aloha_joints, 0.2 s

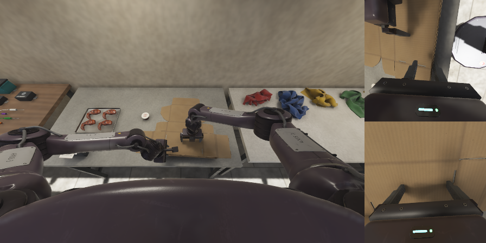R joints 62 17 -99 71 -64 -20 143, 449 -58 815, 1 0 -100, -1 -100 0, 110. L joints 55 48 -100 118 -41 -46 43, 354 89 879, 30 -19 -93, -95 4 -32, 41. Torso joints 858. Base. Head 0 57. Camera 121 1 1555, 54 0 -84, 0 -100 0
[0.955, 0.831, -1.743, 2.051, -0.713, -0.798, 0.747, 0.37, 1.076, 0.288, -1.728, 1.237, -1.120, -0.353, 2.487, 1.00, 0.858, 0.000, 0.000, 0.000, -0.002, 1.000]

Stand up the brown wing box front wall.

[0.993, 0.742, -1.642, 1.884, -0.948, -0.578, 0.862, 0.36, 1.066, 0.284, -1.739, 1.222, -1.103, -0.351, 2.468, 1.00, 0.857, 0.000, 0.000, 0.000, -0.004, 1.000]
